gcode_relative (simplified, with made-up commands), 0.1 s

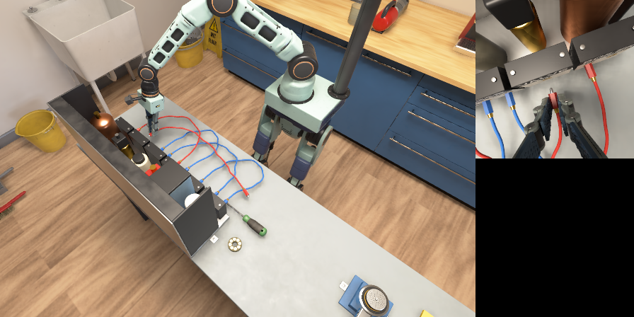R 504 -384 87, 25 -2 -97, -9 -100 0, 13. Base. Camera 831 409 976, -42 -39 -82, -66 75 -2

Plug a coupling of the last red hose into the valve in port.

G91 G1 X2.4 Y0.7 Z-4.8 A0.0 B0.0 C1.3 S0.0
